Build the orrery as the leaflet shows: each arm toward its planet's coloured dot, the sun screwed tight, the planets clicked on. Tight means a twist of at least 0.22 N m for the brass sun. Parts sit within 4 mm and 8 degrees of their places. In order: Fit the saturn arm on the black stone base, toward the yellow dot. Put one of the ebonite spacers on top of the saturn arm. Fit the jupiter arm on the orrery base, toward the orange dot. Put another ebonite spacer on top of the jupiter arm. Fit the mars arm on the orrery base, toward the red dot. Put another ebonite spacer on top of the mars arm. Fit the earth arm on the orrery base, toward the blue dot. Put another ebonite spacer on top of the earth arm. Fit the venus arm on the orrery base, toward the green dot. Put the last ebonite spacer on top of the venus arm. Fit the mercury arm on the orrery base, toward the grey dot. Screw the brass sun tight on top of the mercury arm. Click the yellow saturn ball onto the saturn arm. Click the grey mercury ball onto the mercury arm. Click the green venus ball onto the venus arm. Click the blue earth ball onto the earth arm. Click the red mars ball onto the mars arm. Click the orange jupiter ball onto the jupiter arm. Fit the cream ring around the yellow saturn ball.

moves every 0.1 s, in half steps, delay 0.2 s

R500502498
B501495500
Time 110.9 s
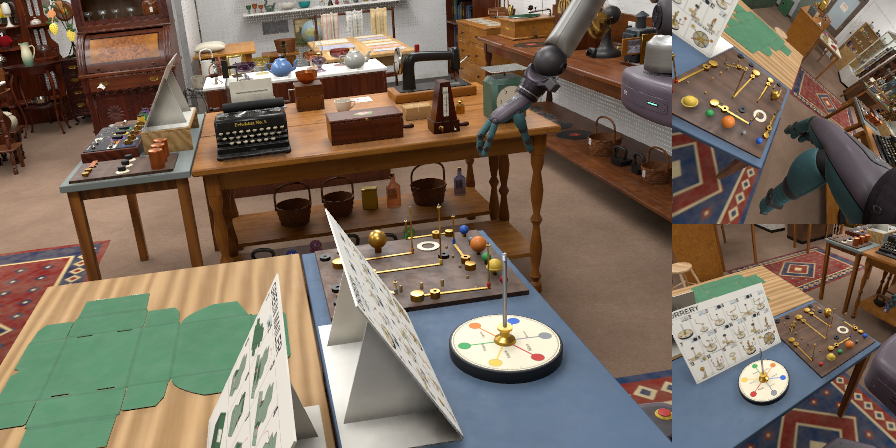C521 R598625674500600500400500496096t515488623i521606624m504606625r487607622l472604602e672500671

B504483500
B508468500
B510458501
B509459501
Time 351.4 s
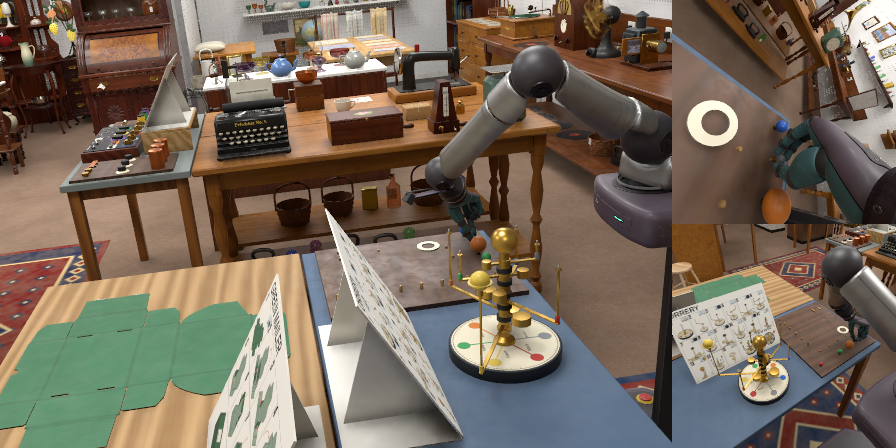C521 R571670655533594493521500598009t515535624i524559626m506558625r490540561l479539556e595560584

R462438382500480498500
R457446371500478500500t500505498m500497499r499501499l500501499
R455450367500478500500t500506498i499497498r499501498
R455450365500476500500l500501498
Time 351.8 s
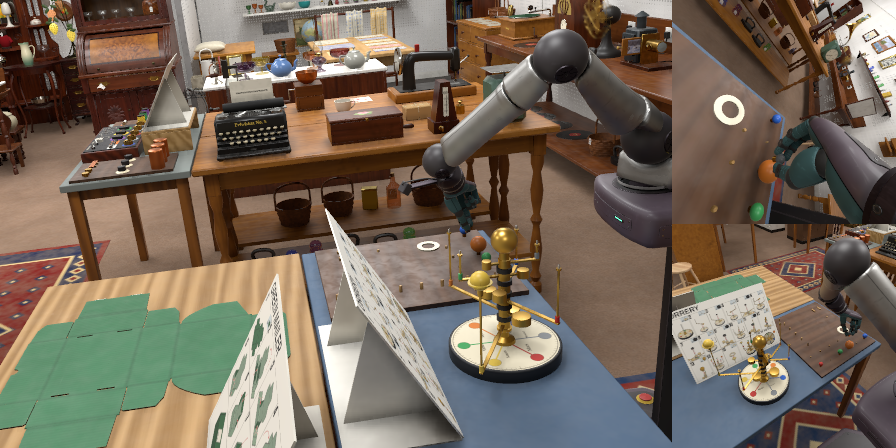C521 R565660639534594496512500599009t515535624i524558626m506558625r490541560l479540555e604554576

R459450365500476500500r500501498
R464450362500476500500t500505499
R472450362500476500500t500506498
R480448361500476500500
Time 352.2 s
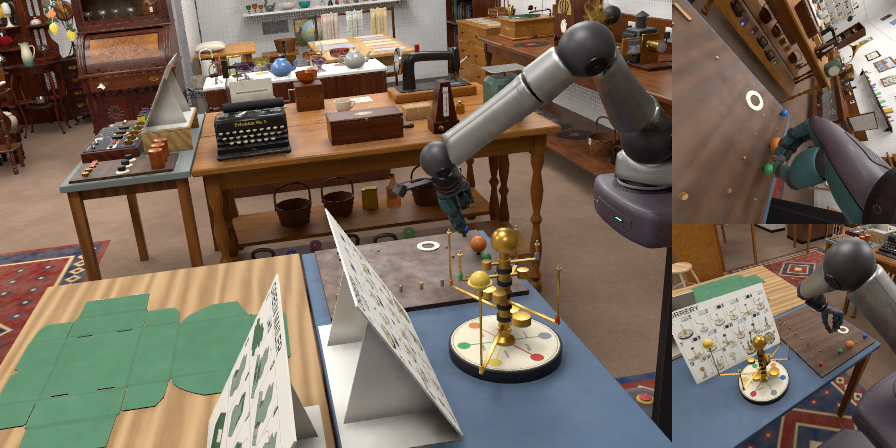C521 R558650615534594502497499600009t515535624i523558625m506558625r490542558l478541553e613551569

R490446360498474500500t500506499
R500446360498474498500t500505499i500497500m500498500
R512446361498474498500
R523444362500474498500m500497499
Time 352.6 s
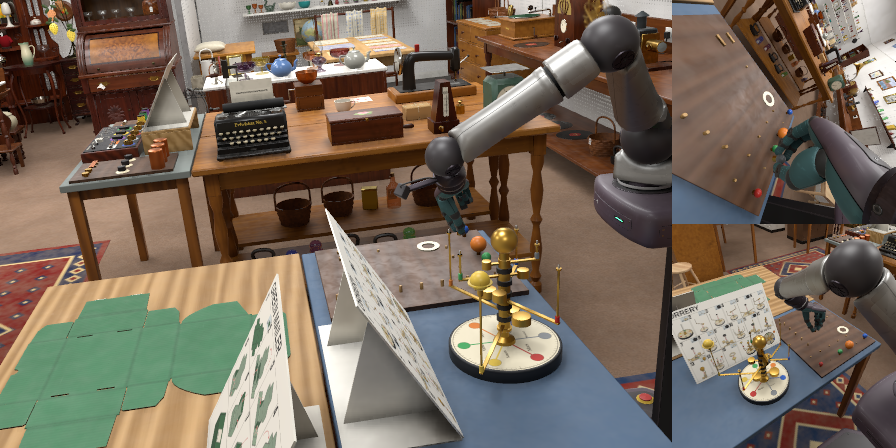C521 R556643596533594506485499599009t515535624i524559625m506558625r490542558l478541553e621549564

R533444363500474500500t500506498
R543444367500474500500
R553446368500474500500t500505499m500498499
R561446371500474500500
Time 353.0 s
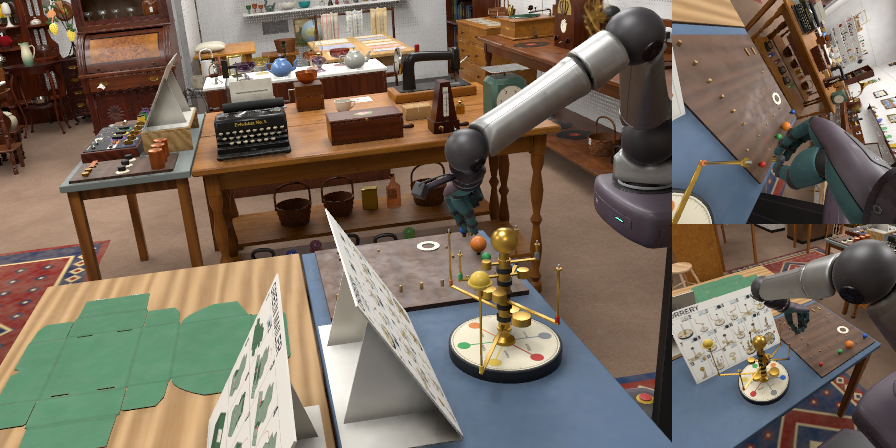C521 R560634575533594510472499596008t515535624i524558626m507558625r490542558l478541553e631546561

R568446375500474500500
R570446377498474500500t500506498m500497499
R572448379500476498500t500504499i499498499m500498499r500500501
R568450385500476498500t500505499
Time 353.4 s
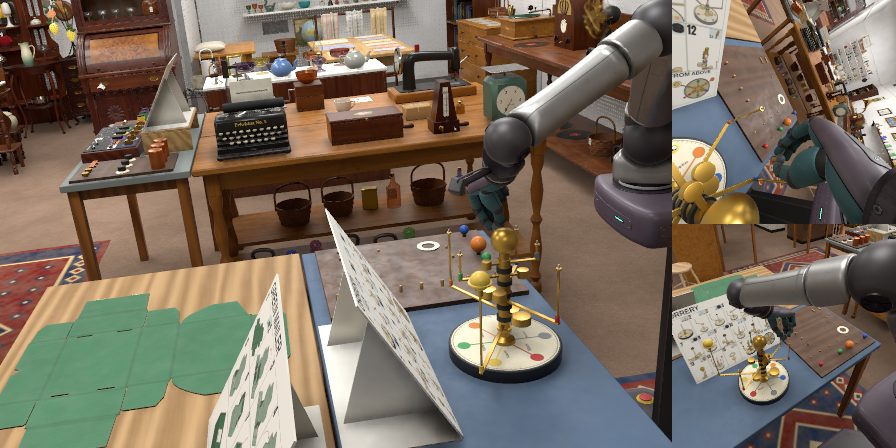C521 R569626555531594515458499591009t515535624i524558625m507558625r490542558l478541553e641543560

R558466406500482498500t500504499r500499501l501499501
R541484433498486500500t500505498i499497499
R525498462
hold
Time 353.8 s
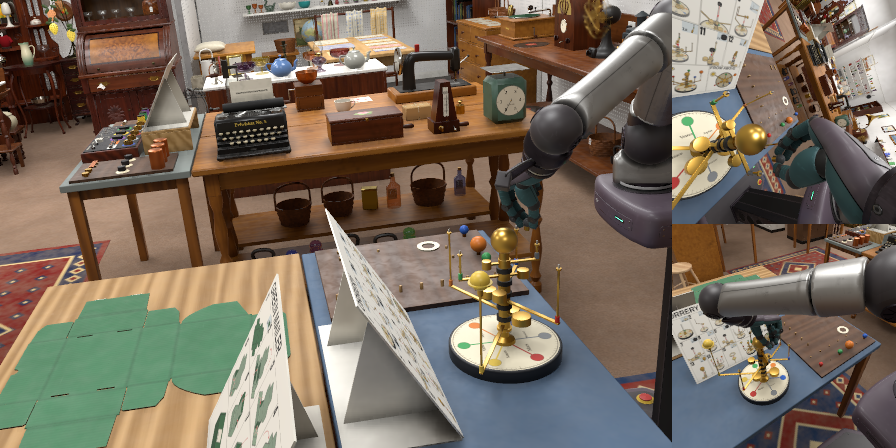C521 R578619539529594519448499586009t515535624i524558625m507558625r490542559l479540553e647543558

Rt500504499i500498499
hold
hold
hold
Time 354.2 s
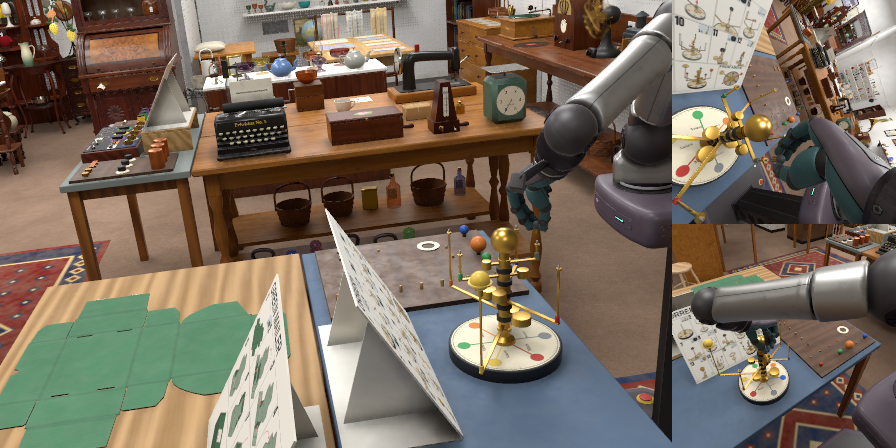C521 R580619536529594518447500585009t515534624i524558625m507558625r490541559l479540554e648543558

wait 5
R502500504
hold
hold
hold
R502504502502500496500
R500508502501500492500
R500512502501500488500
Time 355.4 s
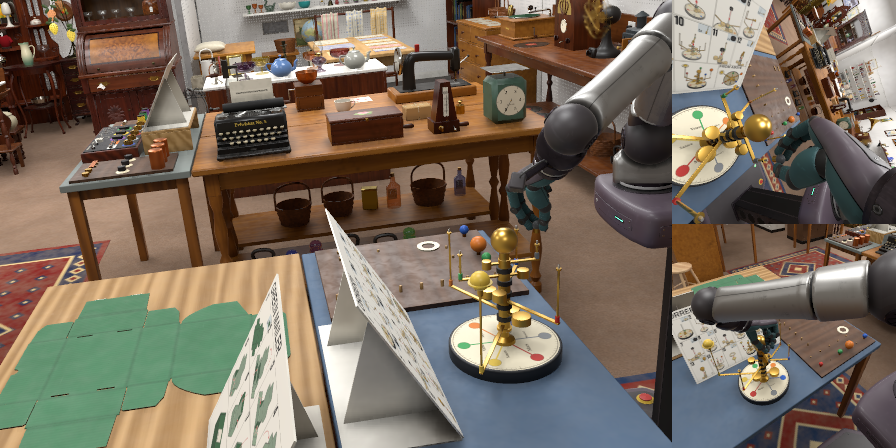C521 R580619536529594518447500585009t515534624i524558625m507558625r490541559l479540554e647543558

R498514502499500486500
R500516502499500488500
R502516502
R502518502
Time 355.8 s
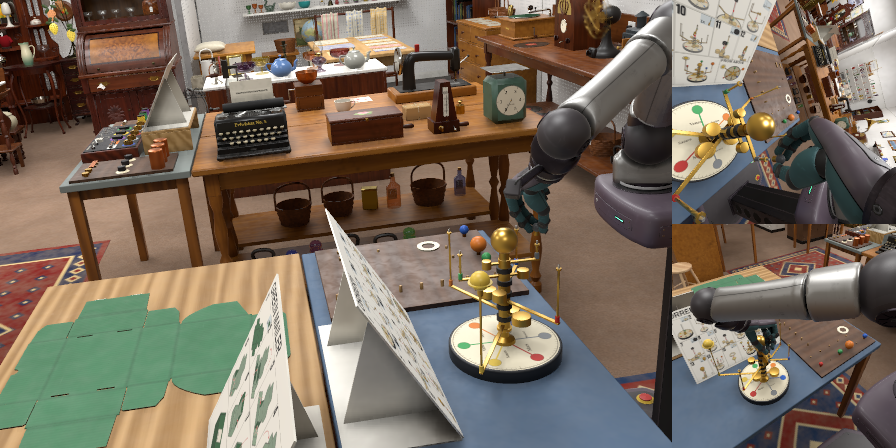C521 R580621536535592519447503585009t515534624i524558625m507558625r490541559l479540554e645544557

R502516504
hold
hold
hold
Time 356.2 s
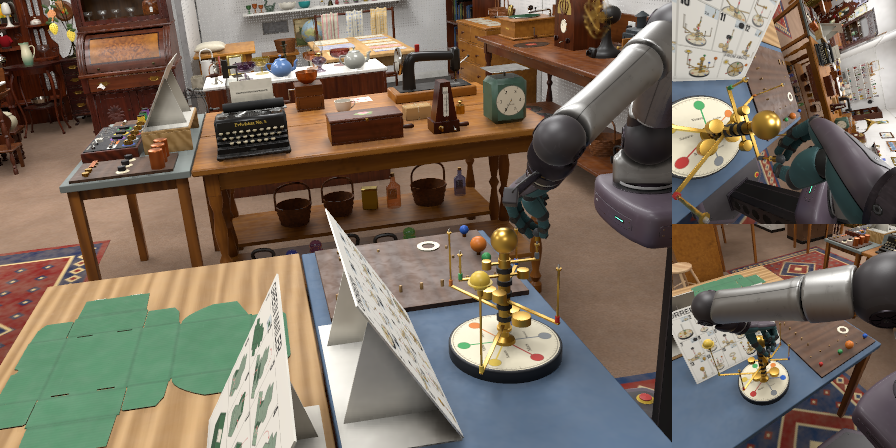C521 R580624536537591519447504585009t515534624i524558625m507558625r490541559l479540554e644545556

hold
R502504502
R502506502
hold
hold
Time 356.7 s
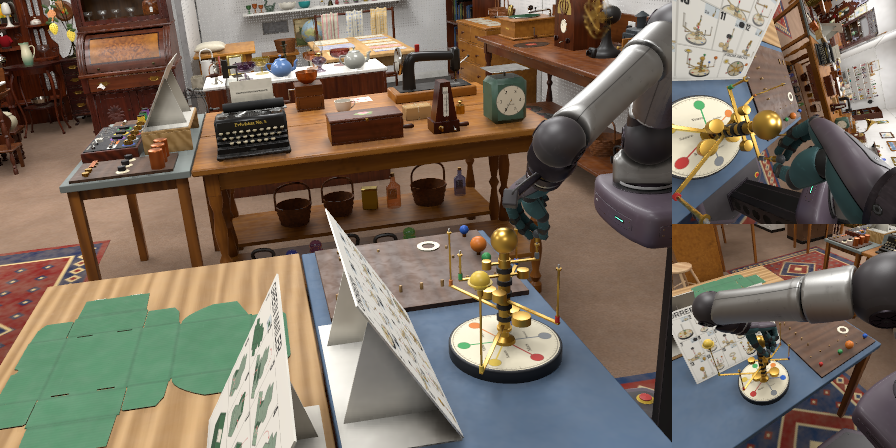C521 R580624536537591519447504585009t515534624i524558625m507558625r490541559l479540554e644545556

hold
hold
Rt500502500i500499500m500499500
Rt500499500i500499500m500499500
Rt500498500i500502500m500502500
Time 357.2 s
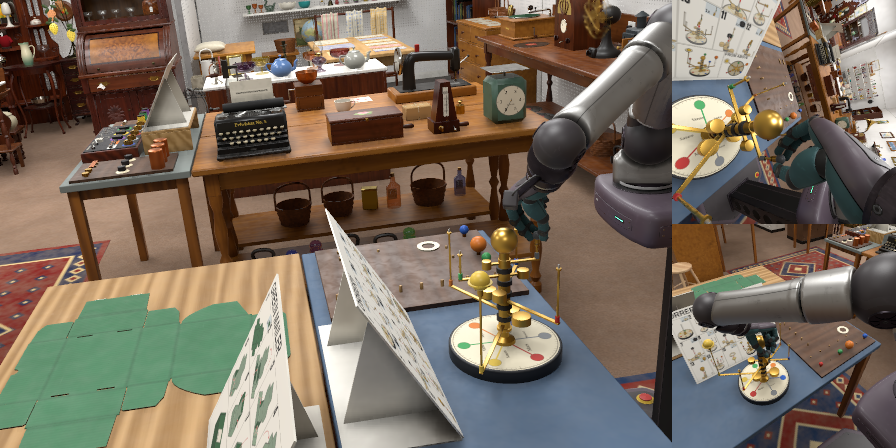C521 R580624536537591519447504585009t515534624i524558625m507558625r490541559l479540554e644545556

Rt500496500i500504500m500504500
hold
Rm500504500r500500501l500500501
Rr500500502l500499502
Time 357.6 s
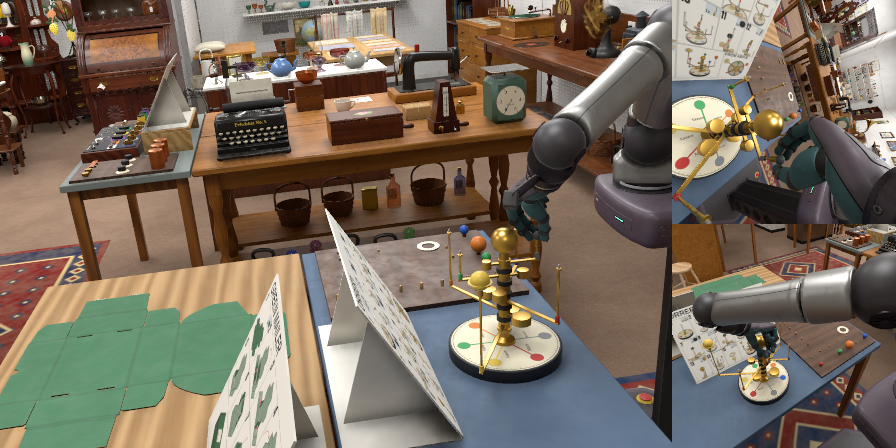C521 R580624536537591519447504585015t515531624i524561625m507561625r490541559l479540554e644545556

Ri500501500l500498503
R502500502498500504500r500500502l501498503
R504498504493498513500r500500502
R506494504488498523500r500500502l501500502
R508490505482498533500r500500502
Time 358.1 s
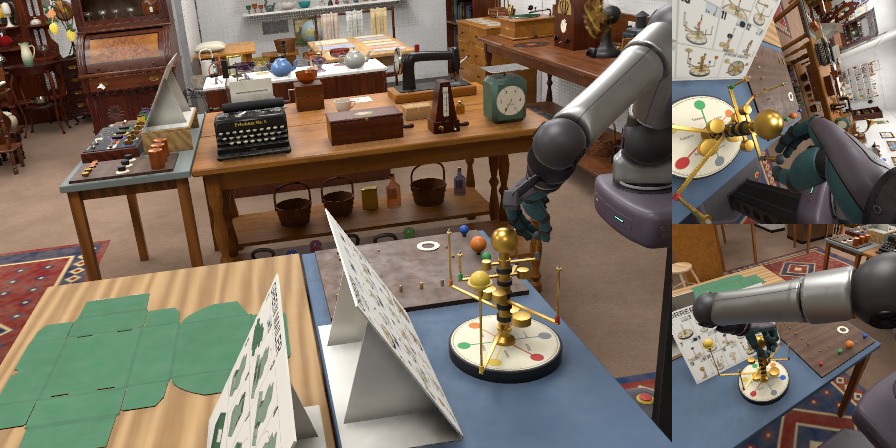C521 R580624536535592518447504585019t515530625i524563625m507564625r490541562l479538557e645545556

R508490505479498542500r500500502
R510490505477498544500l500501501
R509492507479500542500r500500502
R508492505482500533500r500499501
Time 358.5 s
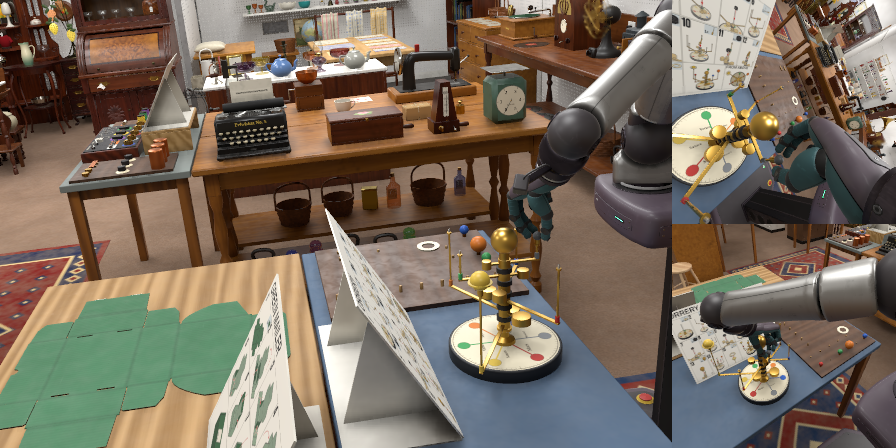C521 R580623536519598510446502584019t515530625i524563625m507564625r490541564l479538558e653538562

R506496506488500525500r500499501l500500501
hold
R502500502
hold
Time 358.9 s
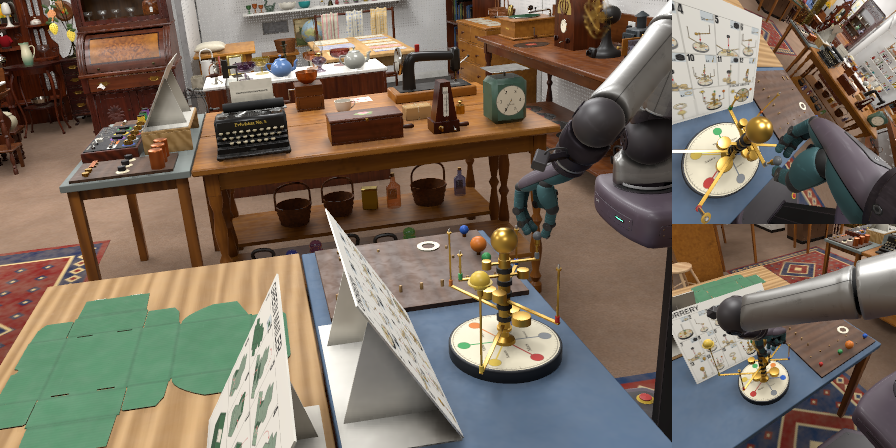C521 R580622537501600500445500584019t515530625i524563625m507564625r490540566l479539560e659534567

hold
hold
Rt500506500i500496500m500495500
hold
Ri500495500m500495500
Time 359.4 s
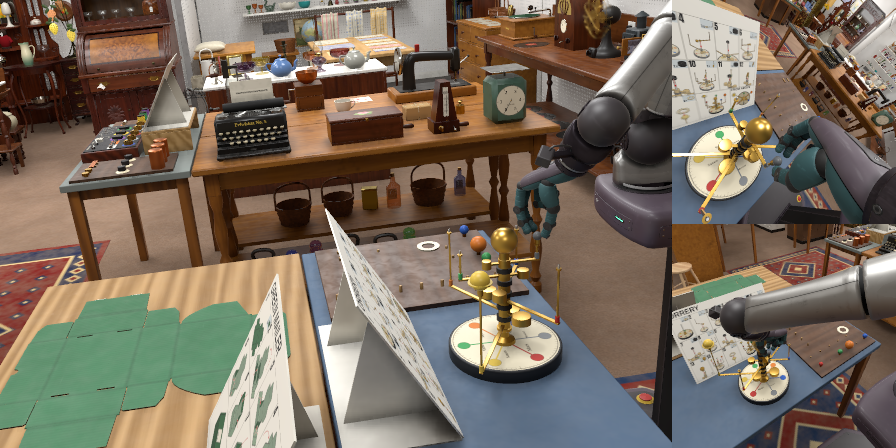C521 R580622537500600500445500584017t515531625i524563625m507563625r490540566l479539560e659534568

Rt500505500i500495500m500495500
Rt500505500i500495500m500495500
Rt500505500i500495500m500495500
Rt500500499i499495500m499500500
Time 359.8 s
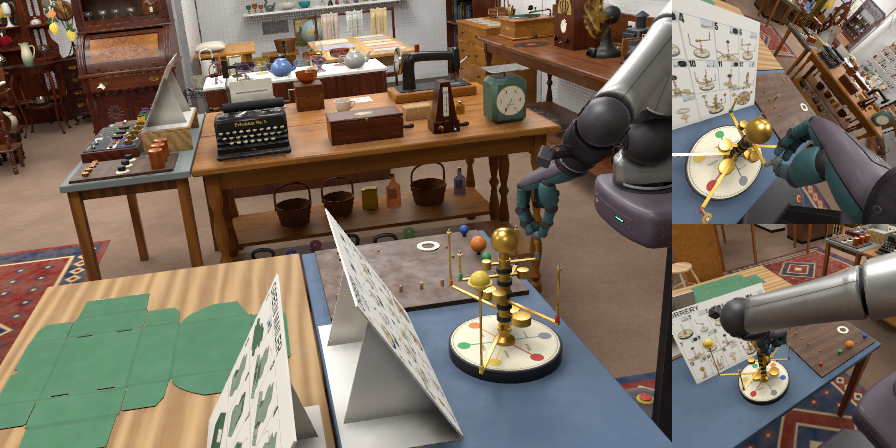C521 R580622537500600500445500584005t515537625i524556625m507557626r490540566l479539560e659534568

Rt500506498i499499499m499497498
Rt501510497i499498499m499495498r500500499l500500498
Rm500495498r500500497
R502506502l501500497
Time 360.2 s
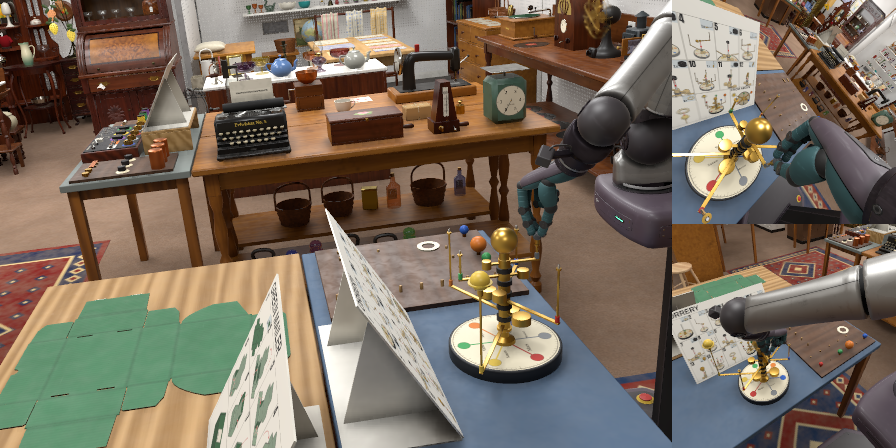C521 R580622537500600500445500584000t515540624i523553625m506556626r490540566l479539559e659534568

R500512502t501507498i499498499r500500497
R500516502t501507498i499497499m500495498r500500497l501501498
R500520502t501508497l500501498
R500522502t501509496i499496498m500494497r500501498
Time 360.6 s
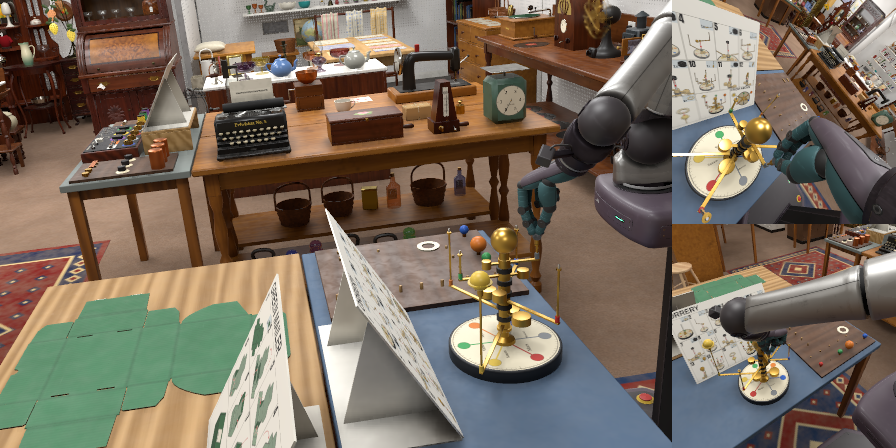C521 R580622537500600500445500584000t515543624i523553625m506555625r490540562l479539556e659534568

Rt501510496l500501498
Rt501511496i499495498r500501498
Rt501513495m499493497
hold
Rt501515494i499493497m499492496r499501498l500500499
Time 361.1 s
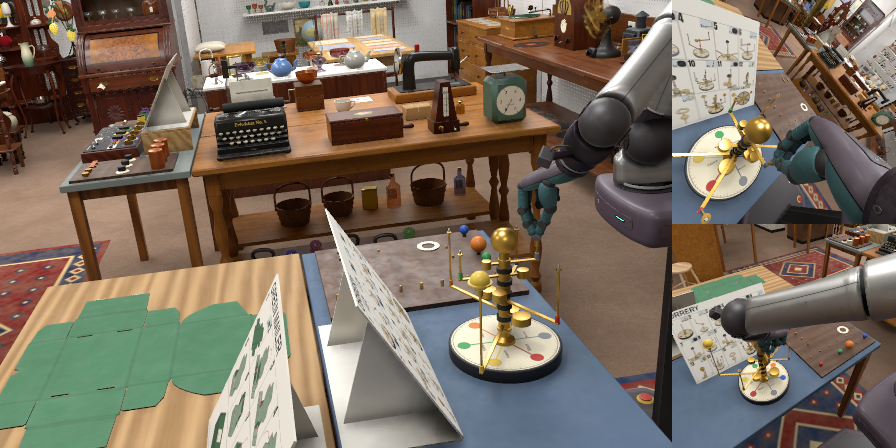C521 R580622537499600500445500584000t515544623i524553624m505555625r490542558l479541553e659534567

hold
R500514502t502513495i499495498m500493497r500501499
R500504502t501502499i499502500m501499499r500500502l500500502
R500500502t500490501i501509501m501506500r500499504l501499506
Rt500486502i500511501m501509501l500499505
R500502504t500484502i501511501m500509501r500498504l500500503
R500506504i500505501m500505501r500498504l500500502
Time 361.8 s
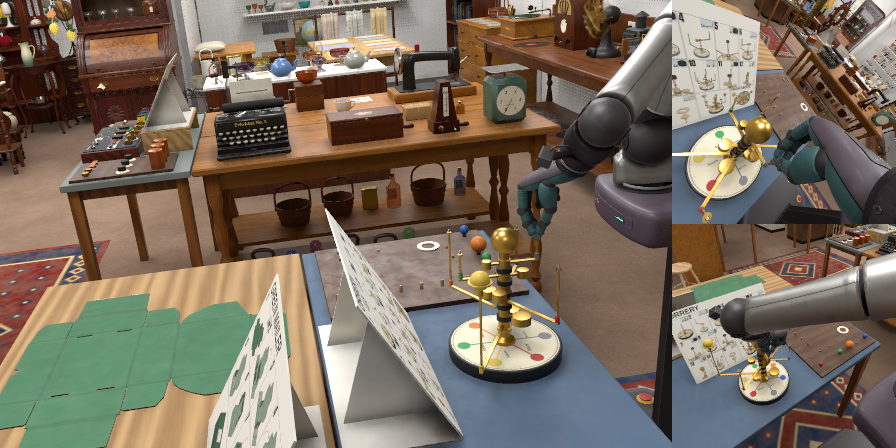C521 R580622536500600500445500584002t515540623i524557625m506558624r490541561l479540556e659534567

R502510504t500497500i500501500m500501500r500499503
R502514502t500501500r500500502
R502514502r500501501l501499501
hold
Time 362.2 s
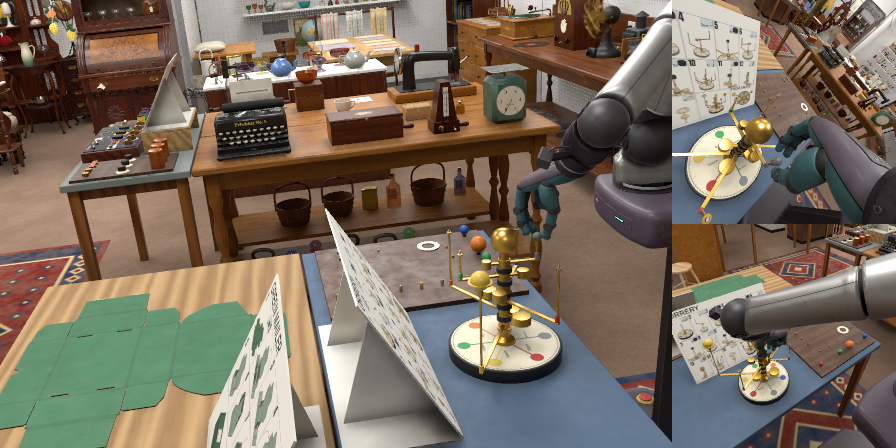C521 R580623537500600500445500584021t515528625i524564626m506564626r490540565l478540559e659535567

hold
hold
hold
Rt500506500i500495500m500494500
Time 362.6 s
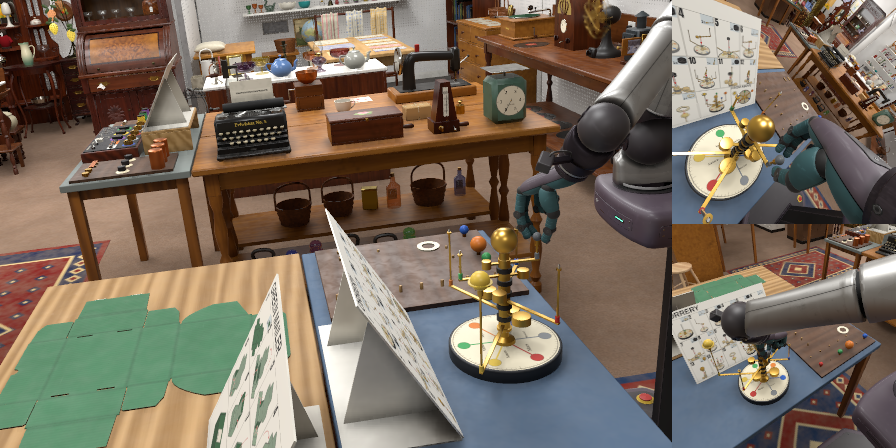C521 R580624537500600500445500584020t515529625i524564625m506564626r490540566l479539560e659535567

hold
Rt500506500i500495500m500494500
Rt500501500i500495500m500494500
Rt500503499i499499500m500499499
Rt500508498i499497499m500497498r500500499l500500498
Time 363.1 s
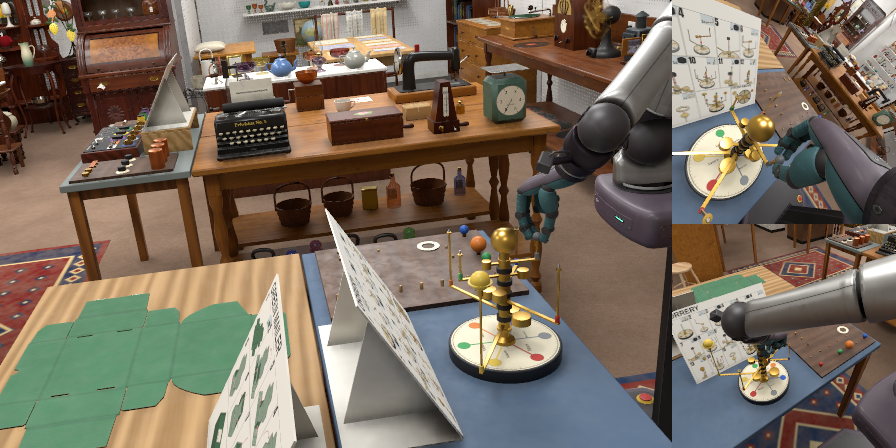C521 R580624537500600500445500584010t515533625i524559626m507558626r490540566l479539560e659535567

Rt501510497r500500497l500500497
Rt501510497i499496498m499496498l501500497
R500500502r500500497l501500497
R500498502r500500497
Rl500500498
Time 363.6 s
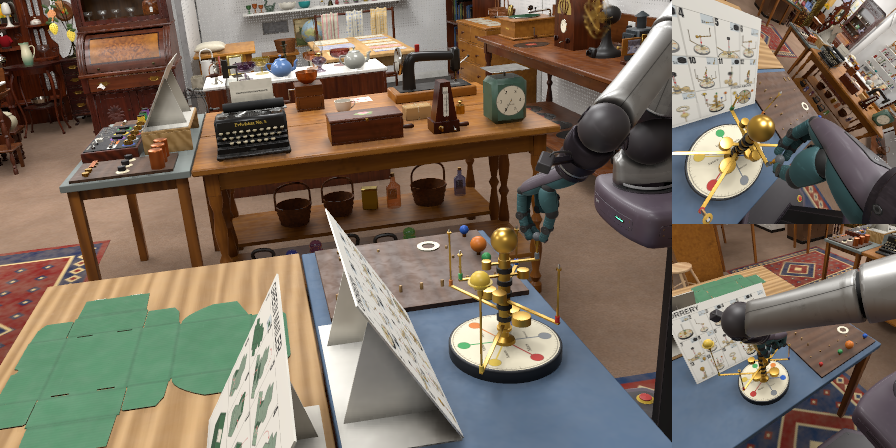C521 R580625537500600500445500584008t515535625i524559625m506558625r490540563l479539557e659535567

R500496504i499495499r500500497l500500498
R500496504
hold
Rt500508498m501498500r500501499l500501499
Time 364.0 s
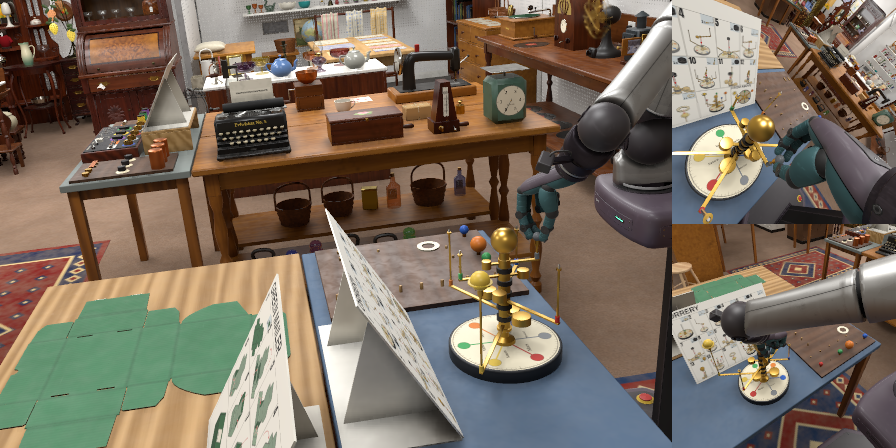C521 R580624537500600500445500584007t515535624i524558625m506556625r490540560l479539554e659535567

hold
hold
Rm500499500r499501499l500501499
hold
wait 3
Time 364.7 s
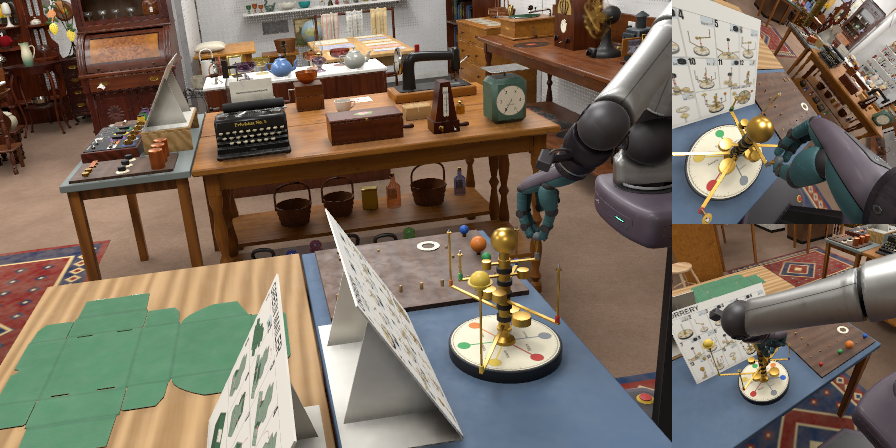C521 R580624537500600500445500584007t515534625i524558626m506556625r490541558l478541553e659535567

Rt500504499i500498500
Rt501500500i500499500m500499500
R500500502t500498500i500502500m500502500
Rt500496500i500505500m500505500
Rt500490500i500511500m500513500r500500502l500500502
Rt500488499i500512500m500515500r500500503l500500503
Rt500492499m500510500r500500504l500499503
Ri500504500r500500502l500500503
Rr500500502
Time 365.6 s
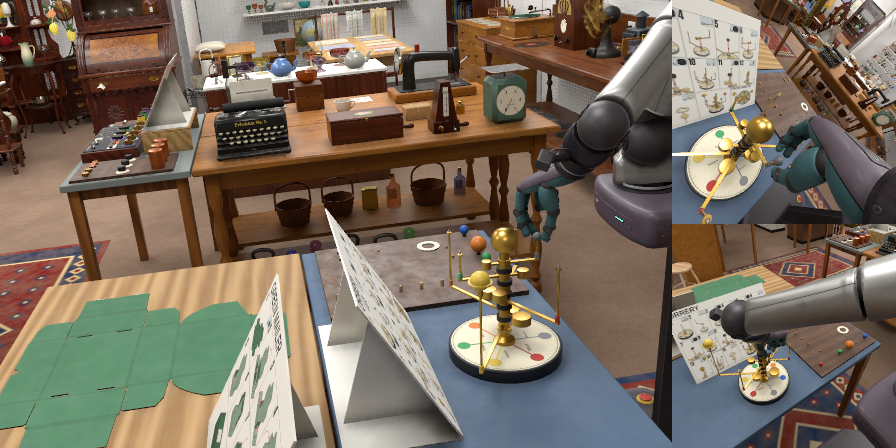C521 R580624537500600500445500584030t515524624i524569626m506569625r490541560l478541555e659535567

R502502502r500500502l501500502
hold
Rr500500502
R502490504r500500502l500499501
R500468506
R500458526502500498500
